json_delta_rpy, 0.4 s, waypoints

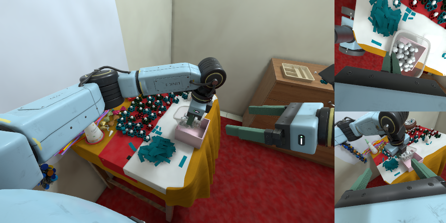R 381 -37 344, 29 82 -49, 91 -40 -13, 110. L 471 107 187, -3 17 -98, 99 13 0, 2. Camera 96 34 584, 67 30 -68, 41 -91 0

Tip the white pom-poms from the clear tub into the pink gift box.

{"right": {"position": {"x": 0.1, "y": 0.2, "z": 0.2}}, "left": {"position": {"x": -5.7, "y": -61.4, "z": 8.9}, "rotation": {"roll": -10.9, "pitch": 8.8, "yaw": -0.6}, "grip": 0.00}}
